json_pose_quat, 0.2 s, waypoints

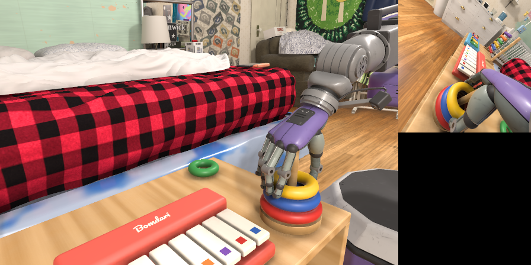R 88 665 72, 0 1 -100, 17 98 1, 83, tips 15 0 122, 21 98 121, 5 98 123, -12 94 120, -28 94 102. Camera -137 1075 313, 73 -61 -31, -65 -76 -3
{"arm": {"position": [0.088, 0.665, 0.072], "rotation": [0.000, 0.087, 0.996, 0.003], "gripper": 0.083, "thumb": [0.015, 0.000, 0.122], "index": [0.021, 0.098, 0.121], "middle": [0.005, 0.098, 0.123], "ring": [-0.012, 0.094, 0.120], "little": [-0.028, 0.094, 0.102]}}

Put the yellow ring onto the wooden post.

{"arm": {"rotation": [-0.003, 0.089, 0.996, 0.001], "gripper": 0.084, "thumb": [0.015, -0.001, 0.122], "index": [0.021, 0.099, 0.121], "middle": [0.005, 0.099, 0.123], "ring": [-0.013, 0.095, 0.120], "little": [-0.027, 0.094, 0.102]}}
